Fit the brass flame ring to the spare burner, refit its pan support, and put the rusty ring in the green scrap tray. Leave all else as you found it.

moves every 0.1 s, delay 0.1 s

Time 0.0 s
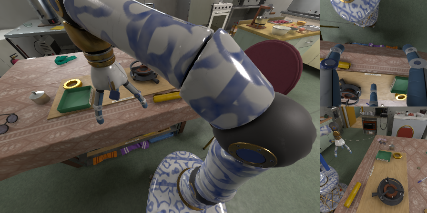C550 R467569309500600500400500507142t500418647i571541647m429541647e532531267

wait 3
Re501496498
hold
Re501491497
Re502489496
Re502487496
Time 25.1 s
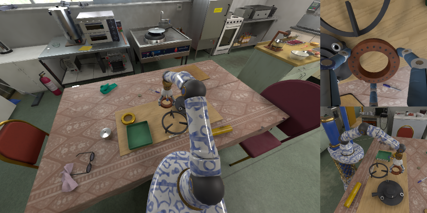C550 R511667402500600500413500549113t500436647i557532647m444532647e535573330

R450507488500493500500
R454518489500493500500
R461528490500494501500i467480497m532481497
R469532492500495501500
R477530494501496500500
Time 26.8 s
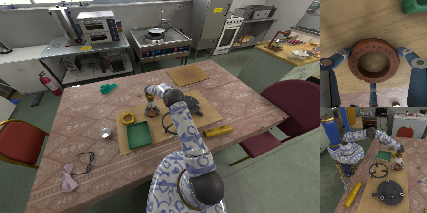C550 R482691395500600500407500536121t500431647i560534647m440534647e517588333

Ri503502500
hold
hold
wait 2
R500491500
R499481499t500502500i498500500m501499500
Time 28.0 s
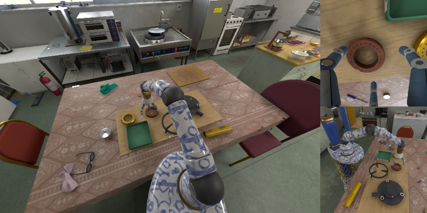C550 R474680391500600500405500530130t500427647i563536647m437537647e514582330

R448500480500490500500
R447501480500490500500t500499500
R448500480500491500500i501500500
R454500482500492500500
R461500484500493500500
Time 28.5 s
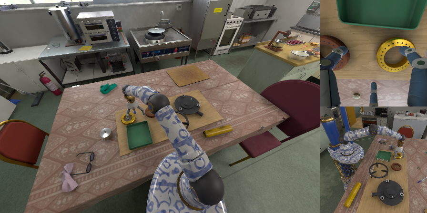C550 R446679381500600500401500513132t500426646i564537646m436537646e498589325

R471500488500494501500
R480500492500496501500
R490500497
hold
hold
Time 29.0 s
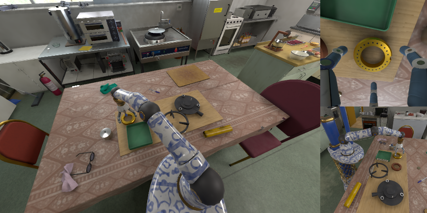C550 R432680375500600500400500504133t500425646i565537646m436537646e489597322

hold
hold
R501506501
R503513502
R503519502
R502521501
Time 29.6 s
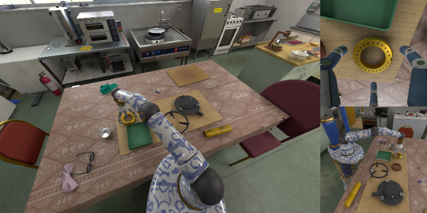C550 R432683376500600500400500504133t500425646i565537646m436537646e489600322

R500518500
R500513500
R500506501
R500502500
hold
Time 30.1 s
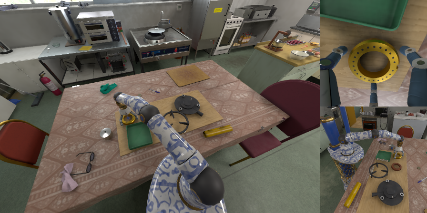C550 R432690376500600500400500505133t500425646i565537646m436537646e489604323

Rt500504500i497498500m503498500
Rt500506500i495497500m505497500
Ri495497500m505497500
Rt500503500i495497500m505497500
Ri495497500m505497500
Rt500502500i495497500m505497500
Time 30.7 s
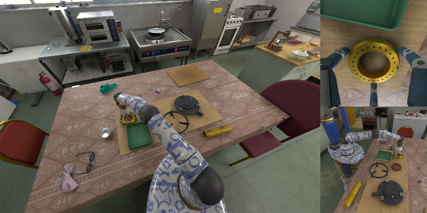C550 R432691376500600500400500504119t500432646i559534646m442534646e489604323

Rt500503500i499500500m501499500
Rt500504500
Rt500504501i491496501m508495501
Rt500513502i478487501m522488501
Rt500523501i466480498m533481498
Rt500526500i464480497m536480497
R501499500m535481496
R501494500
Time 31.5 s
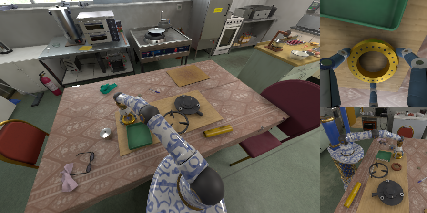C550 R432690376500600500400500505113t500435647i556531646m445531647e489604323

R500488500
R500481500
R500479500
R500479500
R500482500
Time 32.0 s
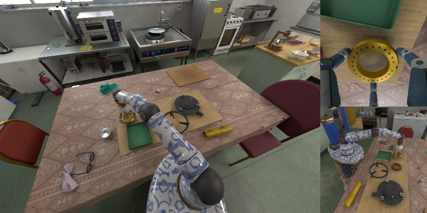C550 R432683376500600500400500504113t500435647i556531647m445531647e490599322

R501489500
hold
R500498500
hold
R501497500
R505496501500503500500
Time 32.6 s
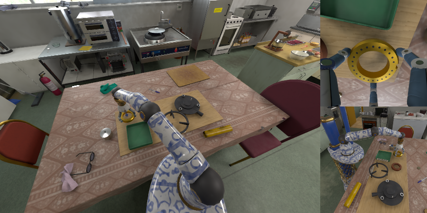C550 R433681376500600500400500504113t500435647i556531647m445531647e490598322

R510495503500506500500
R516493505500510500500
R522492506500513500500
R526491507500516500500
R529491508500518500500
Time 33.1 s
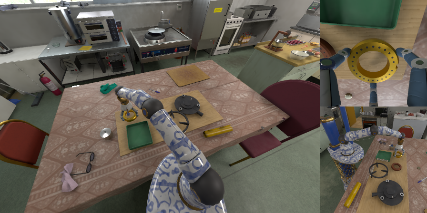C550 R439679378500600500402500518113t500435647i556531647m445531647e494592323

R531491508500518500500
R531491508500519500500m536482496
R531490509500519500500
R530490509500518500500
R530491508499518500500
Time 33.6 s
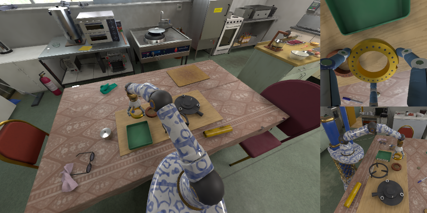C550 R457675383499600500416499554113t500435647i556531646m445532647e505580325

R531491508499519500500
R531491509500519499500
R530491509500518499500
R530491508500518500500
R531491508500518500500
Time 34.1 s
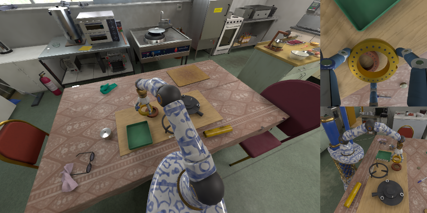C550 R471672388500600500437500577113t500435647i556531646m445532647e511575325

R531491509500518500500
R530491509500518500500
R530491509500519499500
R530492508500519499500
R530494508500519500500i464482496
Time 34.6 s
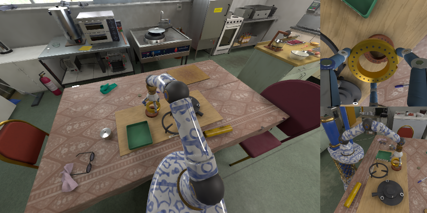C550 R488668392500600500467500594113t500435647i556531647m445532647e518571325

R531496508500518500500
R531497508500518500500
R531498509500518500500
R530498509500518500500
R530498508500519499500
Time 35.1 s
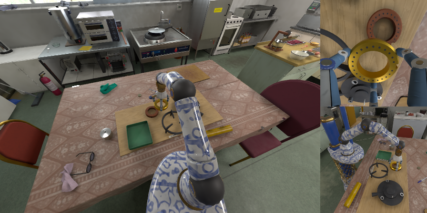C550 R506667398499600499506501600113t500435647i556532646m445532647e525570327

R530497508500519499500
R530497508500518500500
R530498508501518500500
R531498508501518500500
R530498508500518500500
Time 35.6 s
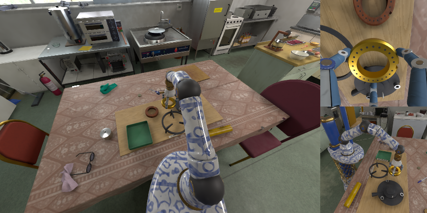C550 R521667402500600500537501593113t500435647i556532646m445532647e529571328

R530498509500519500500
R530498509500519500500
R530498508500518500500
R530498508500518499500
R530499508500518499500
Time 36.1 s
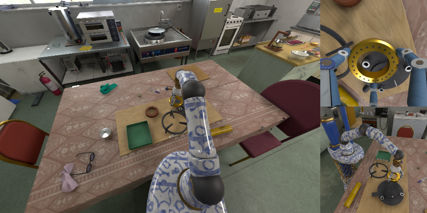C550 R537667407499600499566501575113t500435647i556532646m445532647e535575331

R530501508501518500500
R531501508501519500500
R530502508500518500500
R529503508500518500500
R526503507500516500500
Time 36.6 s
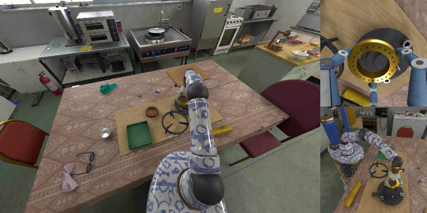C550 R554669411499600499588501547113t500435647i556532646m445532647e543583335

R522502506500513499500
R516501505501510499500
R511500503501507500500
R505498501
R501498500500501500500
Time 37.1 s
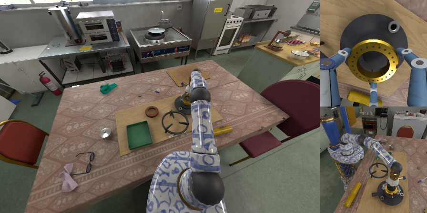C550 R564671414499600500597501525113t500435647i556532646m445532647e548590337

hold
hold
hold
R500503499
R499509498500501500500
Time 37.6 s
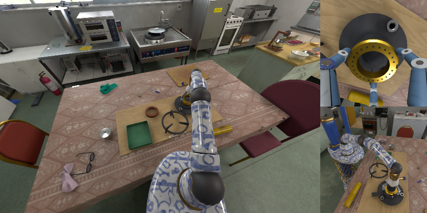C550 R564671415499600500597501525113t500435647i556532646m445532647e548591337

R499511499
R499510499
R500508499
R500507500
R500507500
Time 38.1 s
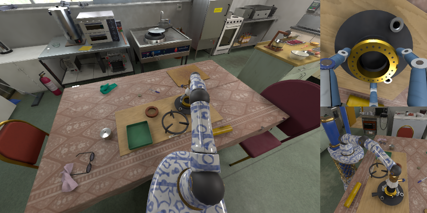C550 R564678414499600500597501524113t500435647i556532646m445532647e548593338

R500506499
R500503499
R500501500
Rt500525499i463483496m536482496
hold
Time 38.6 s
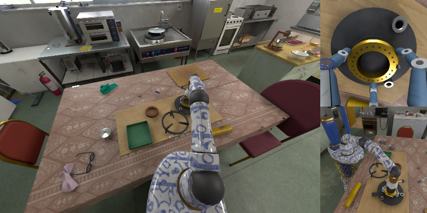C550 R564681414499600499597501524113t500435647i556532646m445532647e548595338

hold
R500500500t500512501i481491501m519491501
Rt500499500i500499500m500499500
R500499499i501500500m499500500
Rt500498500i501500500m499500500
Rt500498500i501501500m499501500
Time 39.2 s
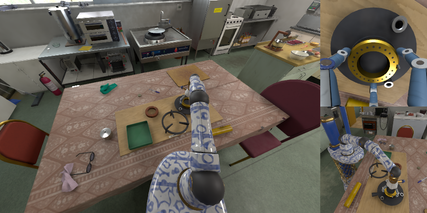C550 R564681414499600499597501524117t500433647i558533646m443533647e548595339

Rt500498500i502501500m498501500
Rt500493500i507504500m493504500
Rt500493500m493504500
hold
Ri501501500
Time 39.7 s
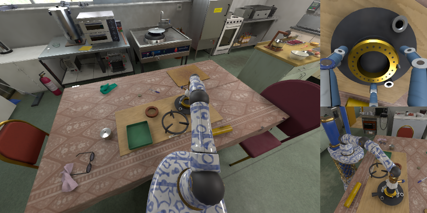C550 R564681414499600500597501524133t500425647i565537646m436537647e548595339

hold
hold
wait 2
R500492500
R500483499
R498474496500497500500
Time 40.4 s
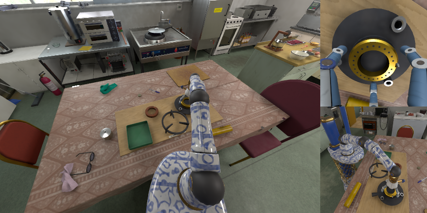C550 R564679414499600500597501524134t500424647i565538646m435537647e548594338

R496470491500493500500
R492477483500488500500
R489487477500484500500
R488494474500482500500
R488496474501482500500
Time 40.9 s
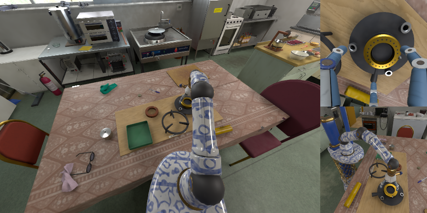C550 R560668405499600501589500546134t500424647i565538646m435537647e545574331

R488497474501482500500
R488498474500482499500
R487500474500482499500
R488500474500482500500
R488499474500482500500
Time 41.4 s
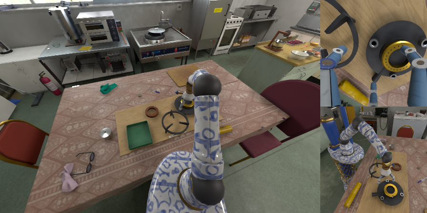C550 R553667392500600503570498571134t500424647i565538646m435537647e542563323

R488499474500482500500
R487500474500482499500
R488500474500482499500
R488500474500482500500
R488499474500482500500
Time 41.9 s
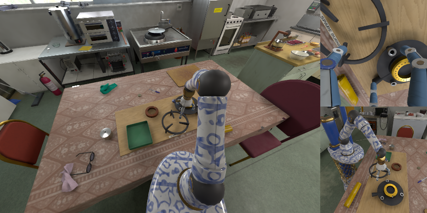C550 R546667378500600504542496591134t500424647i565538646m435537647e542553314

R487499474501482500500
R487500475501482500500
R488500475500482499500
R488500474500482499500
R487500474500482500500
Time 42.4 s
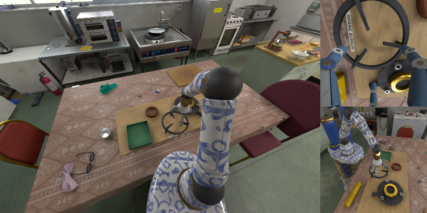C550 R540667364500600506508494599134t500424647i565538646m435537647e542546306

R488499475500483500500
R489499478500485500500
R490500481500487500500
R494500486500490500500
R496500490500493500500
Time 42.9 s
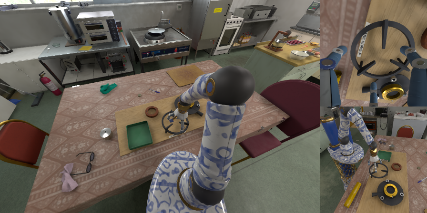C550 R534667352498600507480493598134t500424647i565538646m435537647e541541298

hold
R499500499500499500500
hold
hold
hold
R500508499
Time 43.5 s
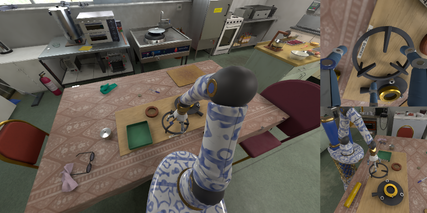C550 R533667350498600507475493597134t500424647i565538646m435537647e541540297

R501516498
R501522498
R500524499
R500521500
R500516500
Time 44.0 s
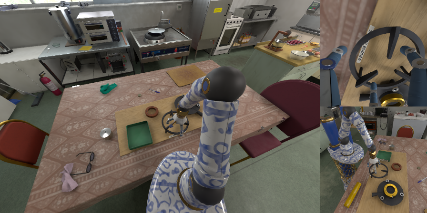C550 R533677349498600507475493597134t500424647i565538646m435537647e541544303

R500508500
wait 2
Rt500503500i497498500m503499500
Rt500505500i495497500m504498500
Ri495497500m504498500
Rt500503500i495497500m504497500
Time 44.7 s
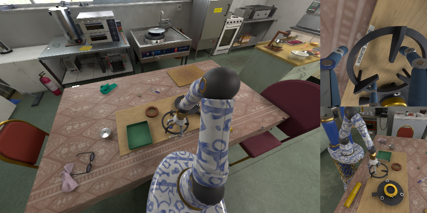C550 R533680349498600507475493597129t500427647i562536646m438536647e541547307

Rt500502500i495497500m504497500
Rt500502500i495497500m504497500
Rt500503500i495497500m504498500
Rt500503499i495497500m504498500
Rt500504499i495497500m504498500
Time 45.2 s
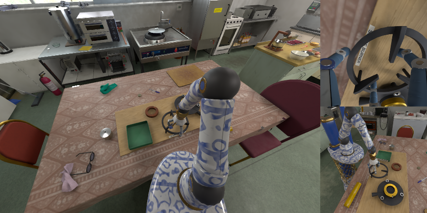C550 R533680349498600507475493597114t500433647i554531646m444532647e541547307

Rt500504500i495497500m504498500
Rt500502500i499500500m504498500
Rt500499500m504497500
Rm504497500
Rt500506501i494496501m505497501
Rt500517501i481489500m517490500
R500500499t500526499i470482496m529483496
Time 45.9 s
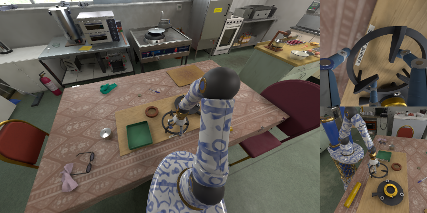C550 R533680349498600507475493597107t500434646i552530646m449529647e541547307

R500499499t500528498i467480494m532481494
R500493499t500528498i470479494
R500485500m528479494
R500478500i474478494m525479494
R500474500i477478495m522478494
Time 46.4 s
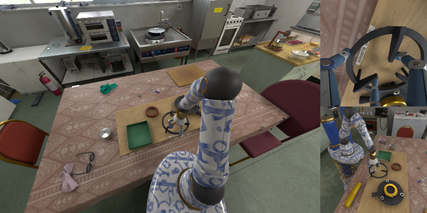C550 R533678349498600506475493597098t500434646i544530647m457530647e541545305

R500476500
R500477500i480477495m520478494
R500485500
R500493500i481476494m519477494
hold
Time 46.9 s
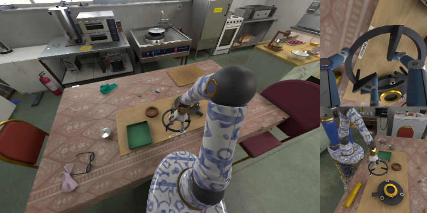C550 R533668349498600506475494597098t500433646i543529647m457528647e541540297

hold
R502490502i482477495m518478495
R504482506
R509477514i483477495m517478494
R514476522
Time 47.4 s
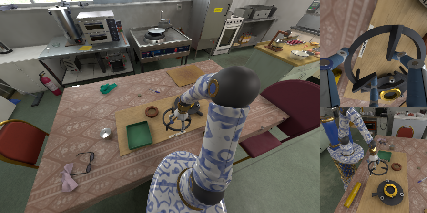C550 R534665350498600506475494597098t500432646i543528647m457527647e542540295

R520483532502500501500i484477495m515478494
R524491540503500501500
R527496544503500501500i485477495m514477495
R528497544503500501500
R528498544e518520525
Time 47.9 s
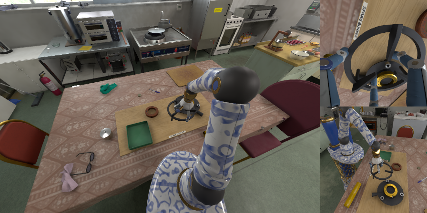C550 R546658371497600507475492597098t500431645i544527647m457526647e549546305

R527498544503500500500i487477495m513477495
R527498544504500501500
R526497542504500501500
R524498537t500535500i488476496m512477495
R519499532503500500500
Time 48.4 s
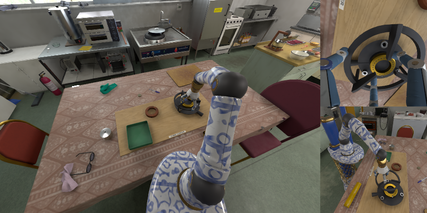C550 R561658394495599509475490596098t500430645i544527647m457525647e557560318

R513502523
R509503515503500500500
R505501507
hold
hold
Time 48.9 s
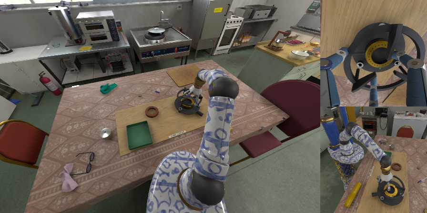C550 R566661404495599510475489596098t500430645i544526647m457525647e559566323

hold
R500496500502500501500
hold
R500497499502500500500
R499497499502500500500
